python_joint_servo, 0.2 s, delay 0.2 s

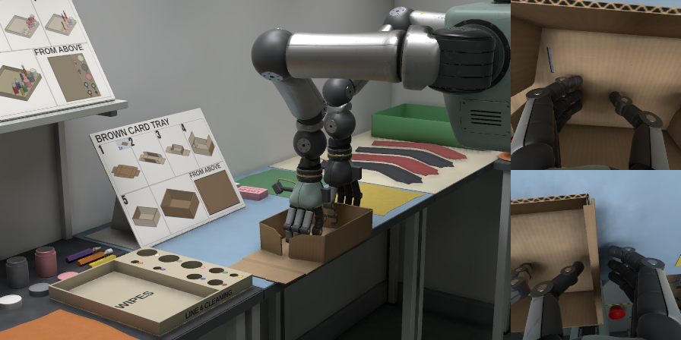R joints 95 22 -121 105 -63 -3 -95, 465 -114 41, 0 -4 -100, -7 -100 4, 36, tips 0 -28 145, 23 27 146, 0 26 147, -23 27 146. L joints 92 10 -122 96 -60 -1 -100, 470 41 21, 0 2 -100, -8 -100 -2, 40, tips 0 30 145, 23 -28 147, 0 -28 146, -23 -28 147. Torso joints 765. Base. Camera -358 1613 646, 51 -82 -25, -85 -52 -1
right.servo_j([1.650, 0.385, -2.104, 1.826, -1.101, -0.060, -1.665])
right.gripper.move(0.036)
right.move_thumb(0.000, -0.028, 0.145)
right.move_index(0.023, 0.027, 0.146)
right.move_middle(0.000, 0.026, 0.147)
right.move_ring(-0.023, 0.027, 0.146)
left.servo_j([1.613, 0.180, -2.121, 1.672, -1.047, -0.013, -1.739])
left.gripper.move(0.040)
left.move_thumb(0.000, 0.030, 0.145)
left.move_index(0.023, -0.028, 0.147)
left.move_middle(0.000, -0.028, 0.146)
left.move_ring(-0.023, -0.028, 0.147)
torso.move(0.765)
base.move(0.000, 0.000, 0.000)

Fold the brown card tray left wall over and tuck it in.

right.servo_j([1.660, 0.387, -2.098, 1.832, -1.109, -0.050, -1.661])
right.gripper.move(0.040)
right.move_thumb(0.000, -0.030, 0.145)
right.move_middle(0.000, 0.028, 0.147)
left.servo_j([1.604, 0.163, -2.132, 1.654, -1.058, -0.012, -1.736])
left.move_thumb(0.000, 0.029, 0.146)
left.move_middle(0.000, -0.028, 0.147)
